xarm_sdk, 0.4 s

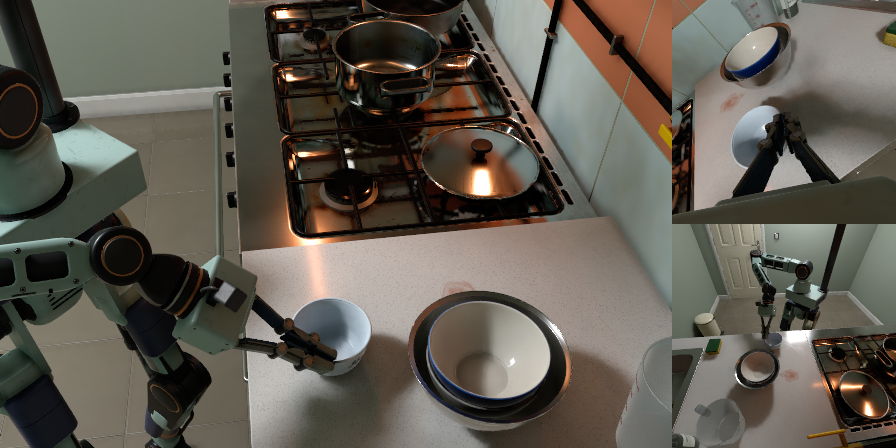R 528 69 976, 66 44 -61, 41 -89 -19, 4. Camera 868 -337 1705, -44 58 -68, 79 61 0
arm.set_servo_cartesian([527.6, 69.2, 975.5, -162.3, -50.3, 10.9])
arm.set_gripper_position(24)

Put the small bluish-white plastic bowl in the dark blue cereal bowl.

arm.set_servo_cartesian([536.3, 73.2, 1036.8, -162.3, -50.4, 10.2])
arm.set_gripper_position(0)
